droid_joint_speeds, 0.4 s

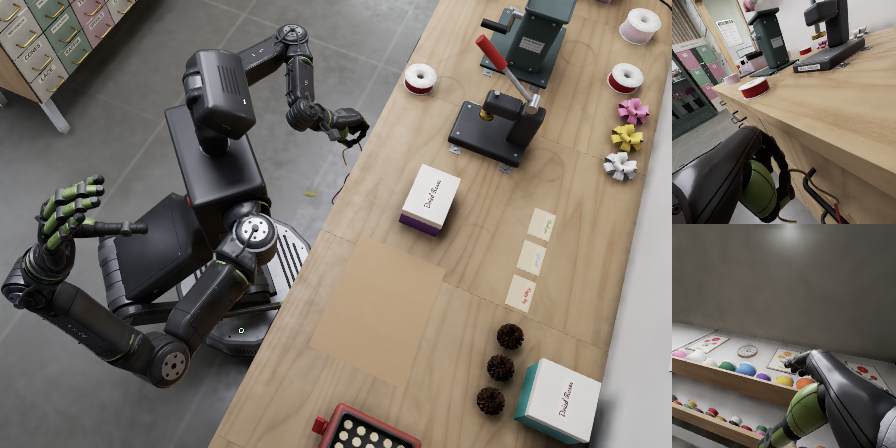R joints 84 139 34 88 118 -66 17, -138 -316 1427, 97 -16 19, -17 11 98, 96, tips 15 -12 123, 21 106 124, 4 106 125, -13 107 122, -28 104 102. L joints 78 30 -81 138 32 -110 117, 408 54 832, 29 -24 -93, -92 -34 -21, 0, tips 18 -37 106, 20 -50 107, 7 -45 65, -10 -43 57, -22 -41 52. Torso joints 238. Camera -4 -720 2062, 19 40 -90, 93 -35 4

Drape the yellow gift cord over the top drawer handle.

[0.00, 0.00, 0.00, 0.00, 0.00, 0.00, 0.00, 0.00, 0.000, 0.000, 0.000, 0.000, 0.000, 0.000, 0.000, 0.000, 0.000, 0.000, 0.000, 0.000, 0.000, 0.000, 0.000, -0.08, -0.02, -0.10, 0.00, -0.14, 0.01, 0.04, 1.00, 0.000, 0.000, 0.000, 0.000, 0.000, 0.000, 0.000, 0.000, 0.000, 0.000, 0.000, 0.000, 0.000, 0.000, 0.000, 0.000]
